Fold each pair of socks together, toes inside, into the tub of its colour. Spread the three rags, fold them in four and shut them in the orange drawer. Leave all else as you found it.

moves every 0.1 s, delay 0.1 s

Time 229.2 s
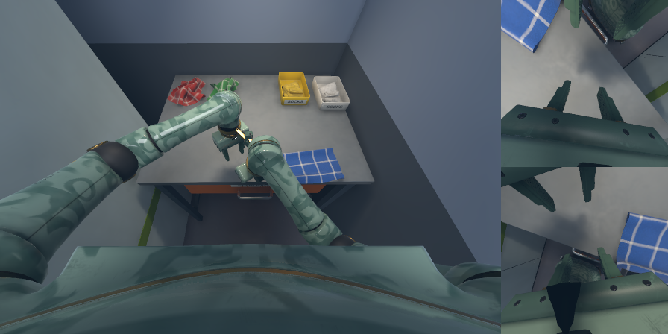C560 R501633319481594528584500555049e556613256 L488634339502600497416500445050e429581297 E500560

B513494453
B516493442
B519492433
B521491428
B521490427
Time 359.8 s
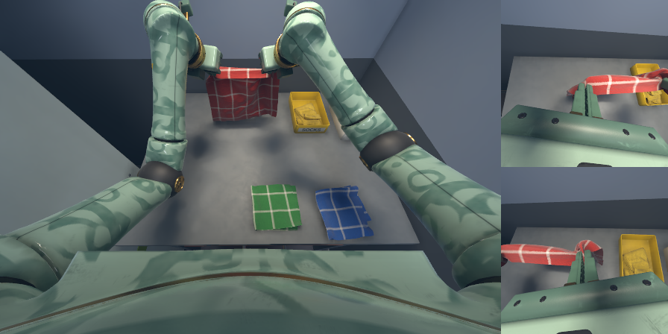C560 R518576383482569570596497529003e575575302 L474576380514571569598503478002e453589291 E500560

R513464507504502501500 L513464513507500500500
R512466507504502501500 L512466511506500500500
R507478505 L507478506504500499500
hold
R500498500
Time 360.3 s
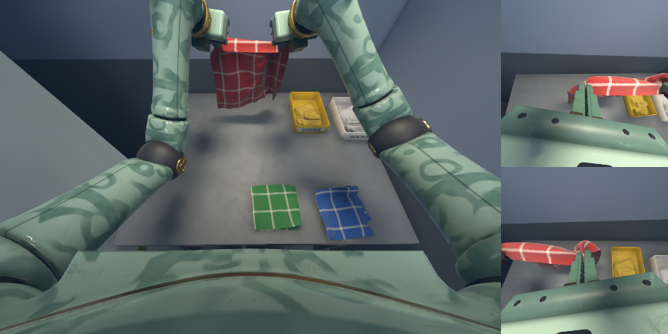C560 R524561387483565574597496526003e577568305 L480561386515564575597504478002e456579298 E500560

L500500499
hold
R500500499
hold
hold
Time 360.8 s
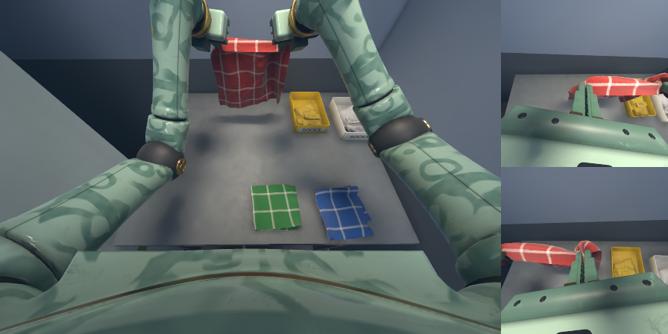C560 R524561387483565574597496526003e577568305 L480561386515564575597504478002e456579298 E500560

hold
hold
hold
hold
hold
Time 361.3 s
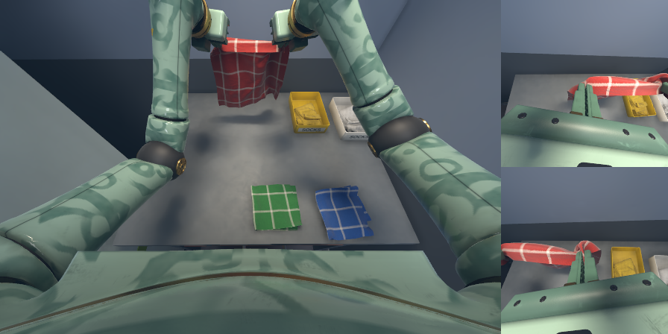C560 R524561387483565574597496526003e577568305 L480561386515564575597504478002e456579298 E500560

hold
hold
hold
hold
hold
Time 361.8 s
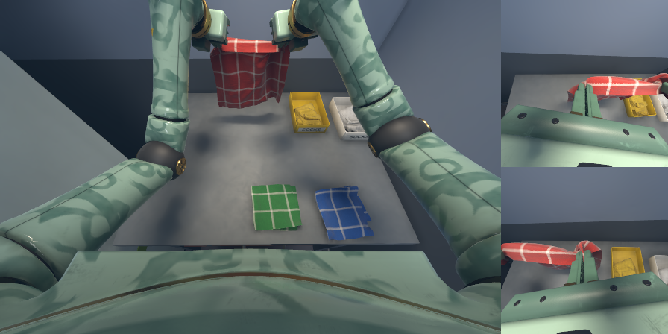C560 R524561387483565574597496526003e577568305 L480561386515564575597504478002e456579298 E500560

hold
hold
hold
hold
hold
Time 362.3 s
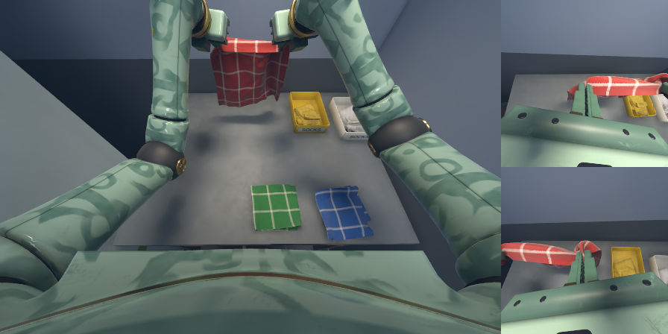C560 R524561387483565574597496526003e577568305 L480561386515564575597504478002e456579298 E500560

hold
hold
hold
hold
hold
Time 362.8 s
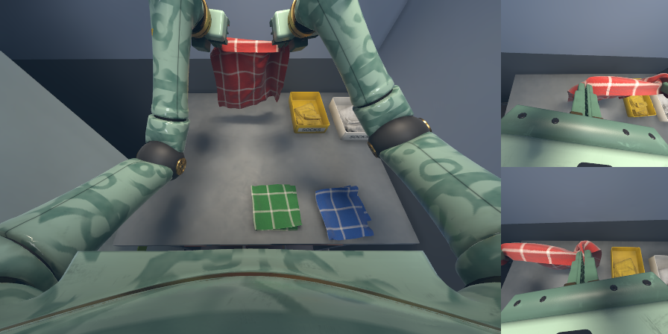C560 R524561387483565574597496526003e577568305 L480561386515564575597504478002e456579298 E500560

hold
hold
hold
hold
hold
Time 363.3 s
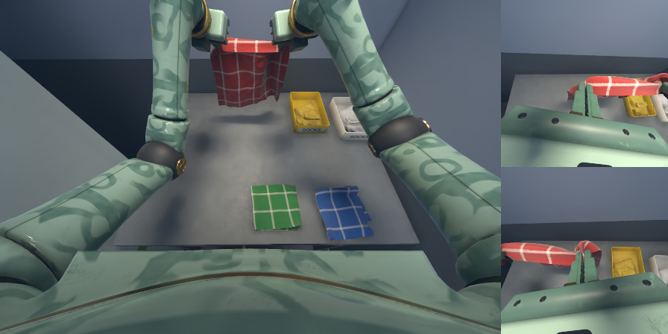C560 R524561387483565574597496526003e577568305 L480561386515564575597504478002e456579298 E500560

hold
hold
hold
Le494499502
Le487498503
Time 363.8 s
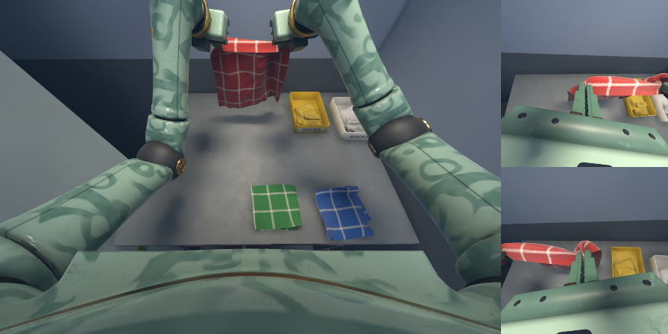C560 R524561387483565574597496526003e577568305 L480561386515564575597503478002e456579298 E500560

Le481497505
Re504499500 L500499500500501500500e483497504
Le491498502
L500499499
hold
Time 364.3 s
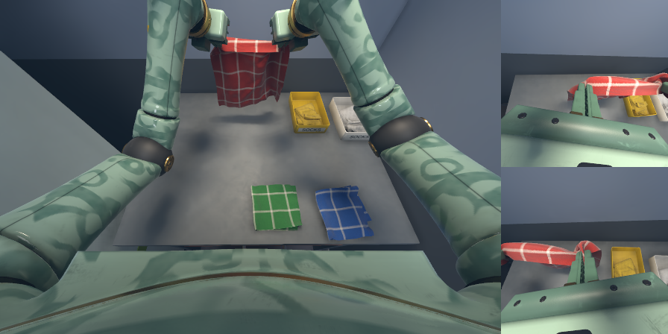C560 R524561387483565574597496526003e577568305 L480561386515564575597504477002e449578299 E500560

hold
hold
hold
R500500501 L499500501
R496506510500501501500 L494505510500499499500
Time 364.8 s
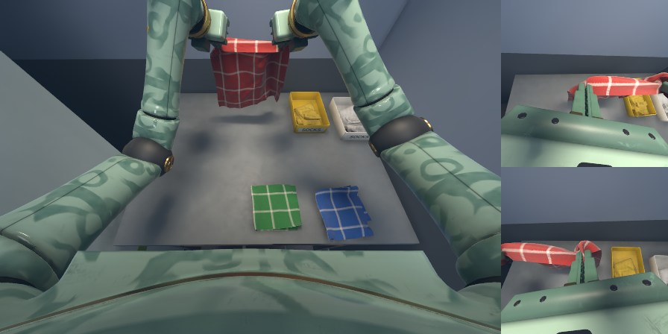C560 R524561387483565574597496526003e577568305 L480561386515564575597504477002e449578299 E500560

R492512518499502502500 L489512518499498499500
R491517516499503502500 L488518516498497498500
R494519506499503502500 L491520506498497498500
R498522488497502501500 L495522488497498500500
R501525473494500500500 L498526473495499501500
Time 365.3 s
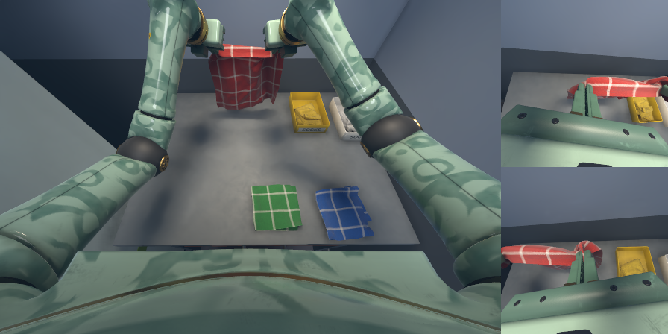C560 R520569392483566573597500522003e573568305 L476569391514566574598500481002e447578299 E500560

R502529465493500499500 L500529465493500501500
R501532462492500499500e512523486 L500532462492501501500
R501532463492500499500 L499533463492501500500
R501533463492500499500 L499534463492500500500e502525475
R501531466492500500500 L499531466492500500500e502520477
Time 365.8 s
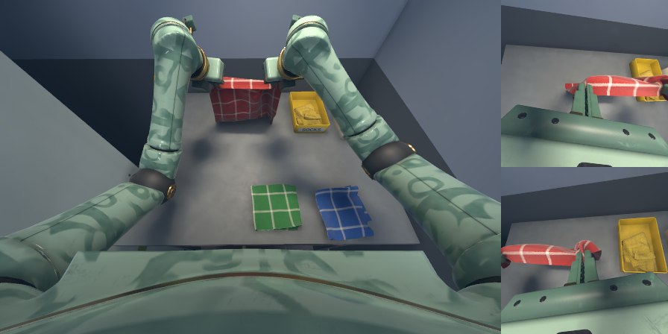C560 R520585374483575564597502523003e578579299 L476585373515574565598498480002e448592289 E500560

R501531467492500500500 L500530467491500500500e504519477
R501529470492501500500 L500529470492499500500
R502529471492501500500 L500529471492499500500
R501529471492501500500 L499529471492499500500
R501528472492500500500 L499528472492500500500
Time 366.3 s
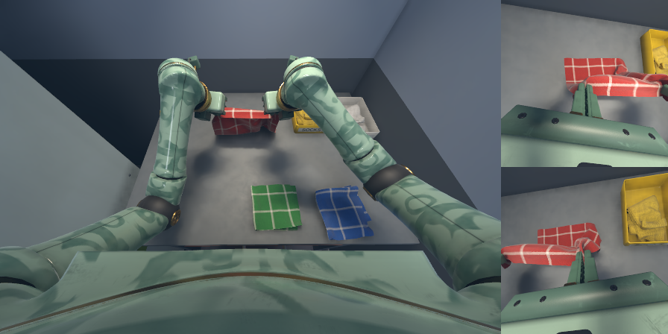C560 R521601358483583553597506522003e581589290 L476601357515583554598495481002e449602276 E500560

R501527472492500500500 L500528472492500500500
R501529471492501500500 L500528471491499500500
R501529469492501500500 L500529470491500500500
R501529468492501500500 L499529470492500500500
R501530467492501500500 L499530469492500500500
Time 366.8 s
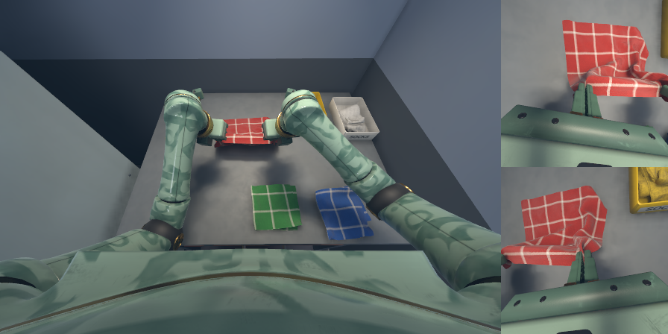C560 R521616343483589542597509520003e584596282 L477616343516589542598491482002e452609264 E500560

R501530467491501500500 L499530469492500501500
R501527468491501500500 L500528470492501501500e496507477
R500526469492501500500 L500527471492501501500e496506478
R500524472493500498500 L499524473492500502500e498505480
R501521476494500497500 L499520476493500503500
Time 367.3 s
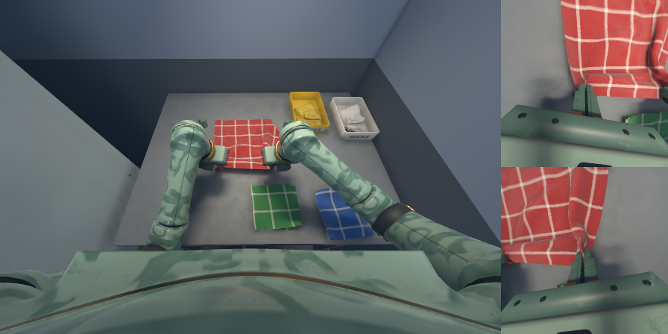C560 R521631326484594528598512517003e587602272 L477631327515595529598490483002e450614251 E500560

R501512486496500498500 L500512486
R501504495 L500505495
hold
hold
L499499500
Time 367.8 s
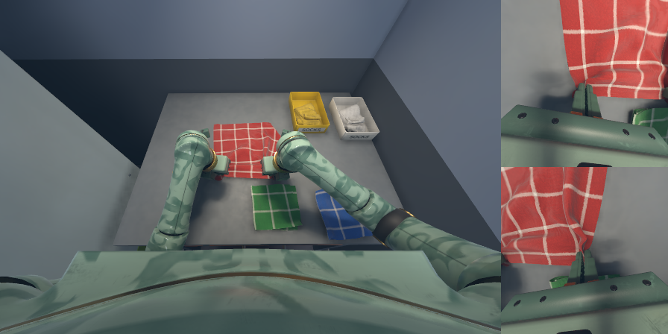C560 R521636321486596524598511517003e587604269 L477636322513596524598491483002e450615246 E500560

hold
hold
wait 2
R501501500 L499500500
Re500494498 Le495494499
Re500488495 Le491488498
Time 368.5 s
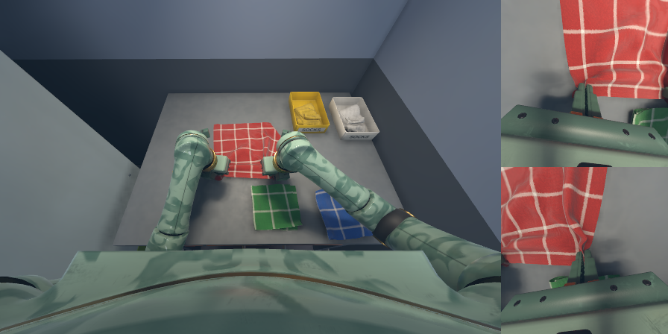C560 R521636321486596524598511517003e587604269 L477636322513596524598491483002e450615246 E500560

Re500484494 L499500500e488484497
Re500484493 Le488483497
Re499484494 L499500500e490483497
R500499500e499487495 Le492485498
Re499490497
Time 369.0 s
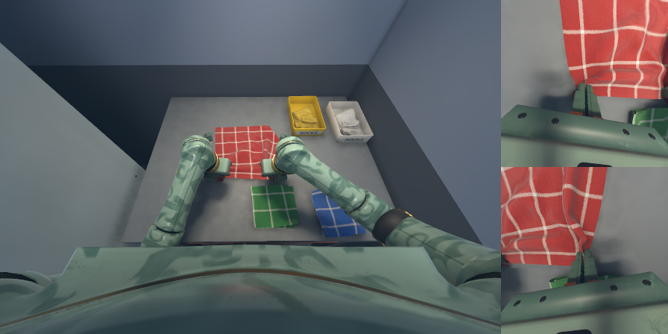C560 R521645325486596524598510517003e587605269 L477644325513596524598491483002e445616248 E500560

hold
hold
hold
hold
R501500495 L499499494
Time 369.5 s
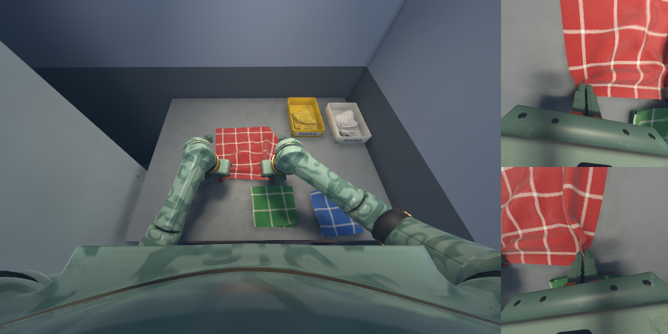C560 R521646325486596524598511517003e587605269 L477646326513596524598491483002e443615248 E500560

R501501490 L499500489
R502501489 L499500489
R503500492500500499513 L499501492
R505501496500500496500 L498501496
R506501499500501494516
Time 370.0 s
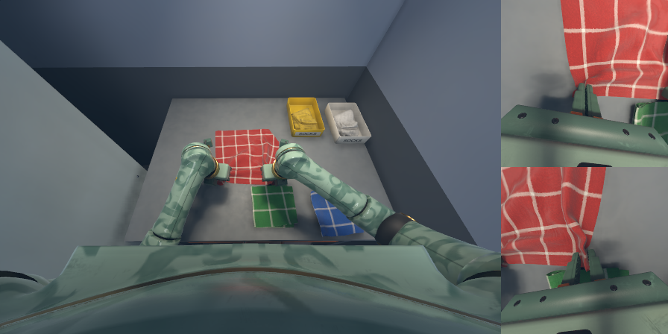C560 R522647321486596524598510517016e589605266 L476647322513596524598491483002e443615244 E500560

R508500500500501493500 L500499499
R510499500500501493500 L500499499499501500510
R515499500 L499500499500502502508
R519500500 L497500500500504505508
R523500499 L496500499500505506500
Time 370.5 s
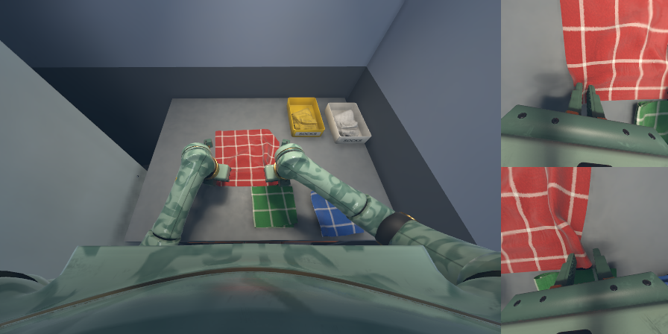C560 R528647321496597524599500515032e589605267 L476647321511596524598493481010e443615244 E500560

R525499499 L493500498500505506510
R527499500 L487500496500503504500
R526499500 L482500495500501502505
R523500500 L480500495
R519500500499499500503 L479499495500501500504
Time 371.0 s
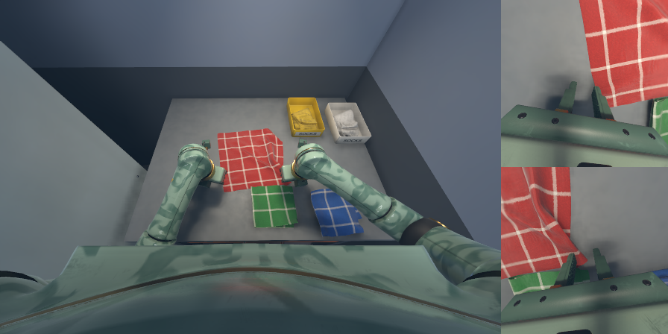C560 R542647322496597524599500515032e599602263 L470647320506597523597500476030e440615243 E500560

R513497501499494499500 L484497497499505500500
R508494502499490499500 L488495501499509500503
R505490504498487499500 L492491504499511500500
R504486506498487500505 L494486506499512501503
R502482509498487500500 L496482509498512501500
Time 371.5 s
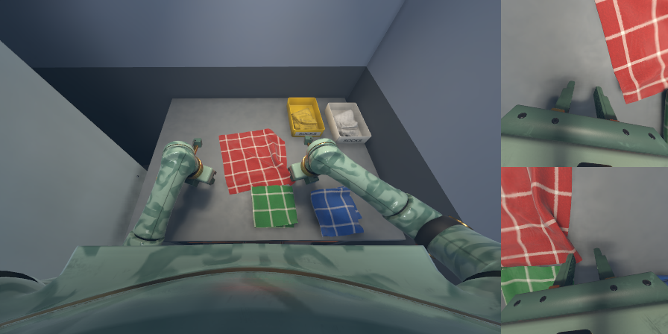C560 R547644323494597521595499530040e606598264 L463644320508597521593500463040e434615243 E500560

R500482508498488500500 L498481511498511501500
R500488506499492499500 L499488508499507500500
L499495502
hold
R500499499 L500500499
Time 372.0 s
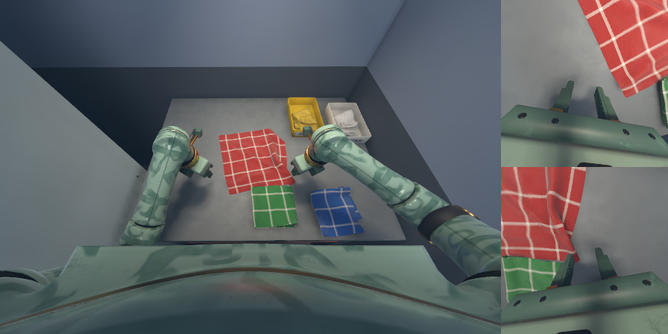C560 R547638326492598519590499544040e607594268 L462638323510598518587500451040e435614250 E500560

hold
L501500501500501500500
L505500504500506500500
L509501509500512501503
L512501512500515501500
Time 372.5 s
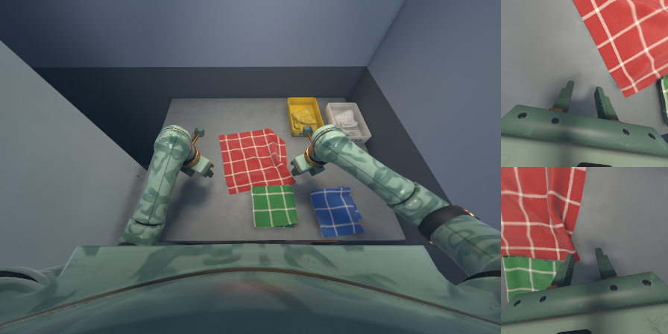C560 R547638326492598519590499543040e607594269 L463639324511598517584500446041e434614251 E500560

L512501512499516500500
L512501511499516500500
L512501511500516500503
L513501512500516500500
L512501512500516500500
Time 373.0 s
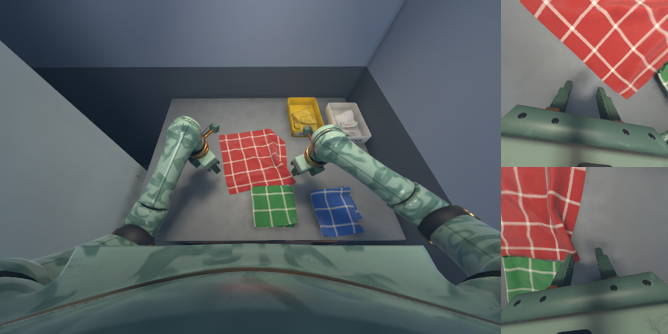C560 R547638326492598519590499543040e607594268 L469639331514598512565500424046e434611260 E500560

L512501512500516500500
L512501511500516501503
L512500511500516501500
L511500511500515500500
L511501512500515500500
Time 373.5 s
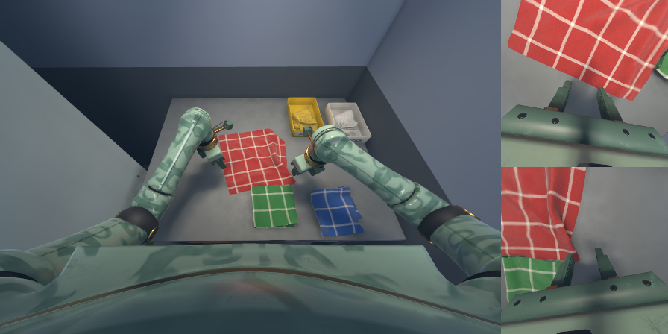C560 R547638326492598519590499543040e607594268 L476640337516598507540500408049e436607270 E500560

L511501511500515500500
L507500506500510500500
hold
hold
hold
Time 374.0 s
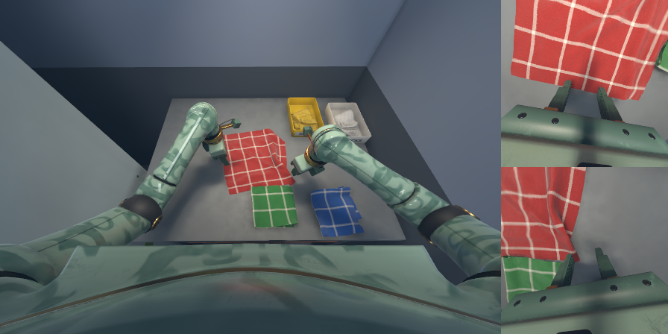C560 R547638326492598519590499543040e607594268 L479641341517599504524500403049e438604276 E500560

L500500500
L499505501500500500500
L497513503500501500500
L496516504500502500500
L497515502
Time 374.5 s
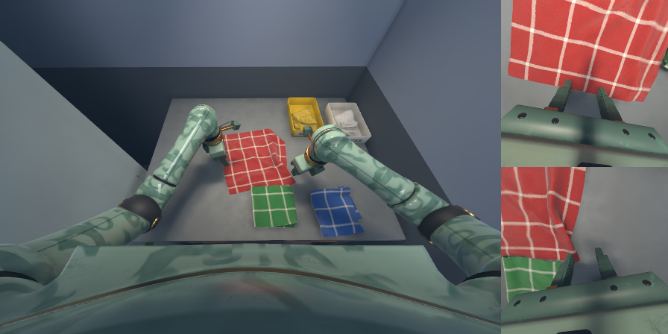C560 R547638326492598519590499543040e607594268 L478644342517599504523500403049e438604275 E500560

L499511500
L500507499
L500504499
hold
hold
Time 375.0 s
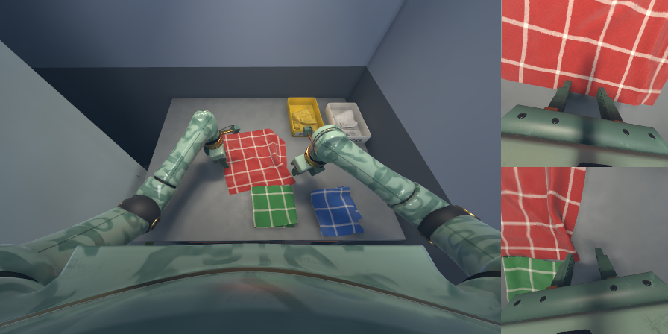C560 R547638326492598519590499543040e607594269 L478648342517598504522500402049e437604275 E500560

L500502500500500500493
hold
hold
hold
L500502499499500500492
hold
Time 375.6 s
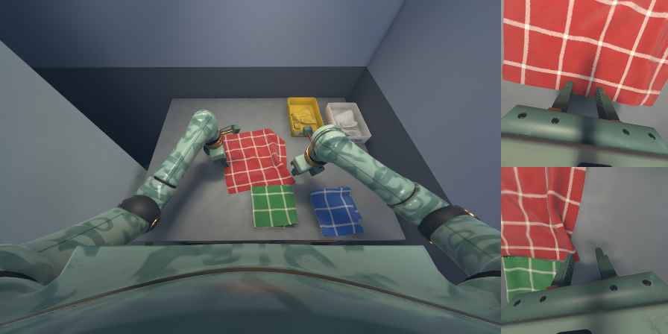C560 R547638326492598519590499543040e607594269 L478648342517598504522501402042e437604275 E500560

hold
L500502499500499500493
hold
hold
L500502499499500500493
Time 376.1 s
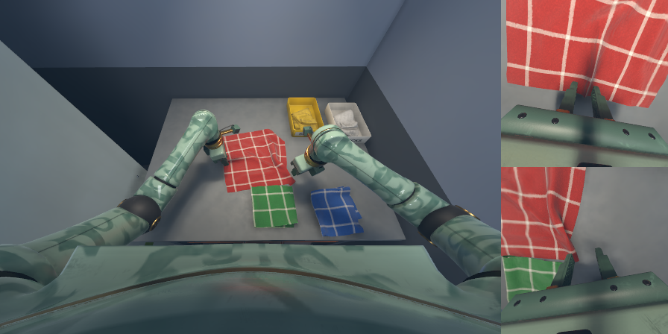C560 R547638326492598519590499543040e607594269 L478648342517599504523500403027e437604275 E500560

hold
hold
L500502499500500500492
hold
hold
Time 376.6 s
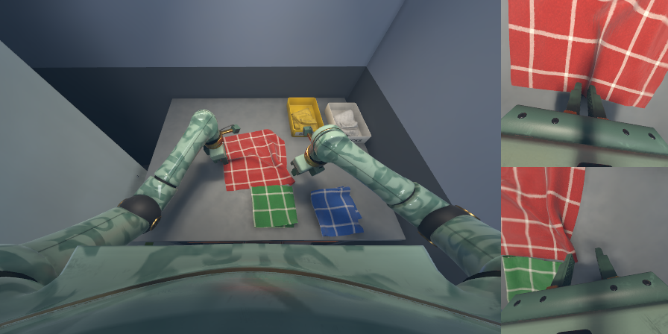C560 R547638326492598519590499543040e607594269 L478648342516599504523500403013e437604275 E500560

L500502499500500500495
hold
L500502499
hold
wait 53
R498498505500493500500 L495498501499501499500
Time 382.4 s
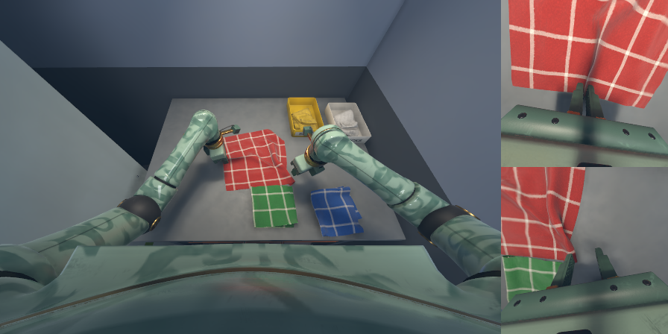C560 R547638326492598519590499543040e607594269 L478648342516599504522501403007e437604275 E500560

R496496510500486500503 L489494504499502499500
R494496512499483500500 L485494506500503500495
R494497512499483500500 L485497505500503500500
R494496512500483500500 L485499505500503500500
R494496512500483500500 L486500505500504500500
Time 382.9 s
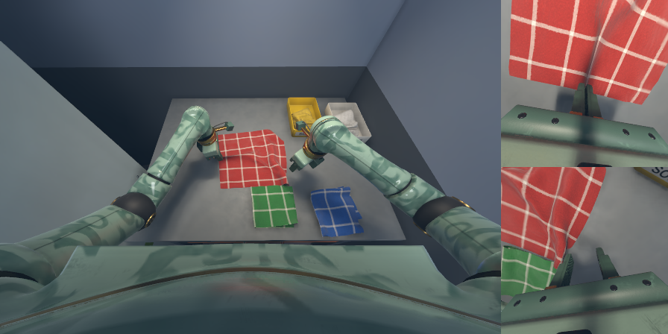C560 R545637331487598515576500565043e605593273 L472647344517598503518500402002e434603276 E500560

R493497512500483500500 L485500505500504500500
R493497512499483500503 L485500506500503500500
R493497512499483499500 L486499506500503500500
R493498512500483499500 L485499505500504500500
R491498513500483500500 L485500505500504500500
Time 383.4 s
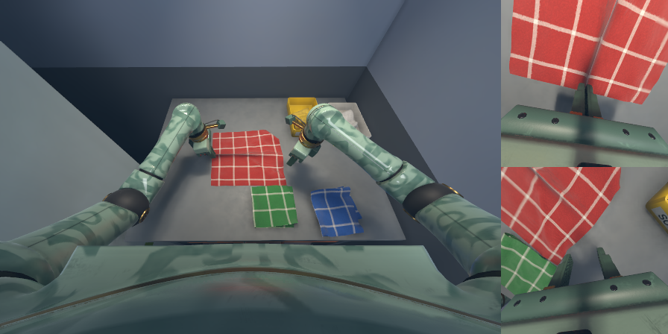C560 R541635338484598510552500586046e601591279 L464647347517598502512500401002e431601278 E500560

R491498513500484500500 L485500505500503500500
R491498513500483499500 L485499505501503500500
R491498513500483499503 L485499505501504500500
R491498513499483500500 L485500505500504500500
R490498513499483500500 L485500505500504500500
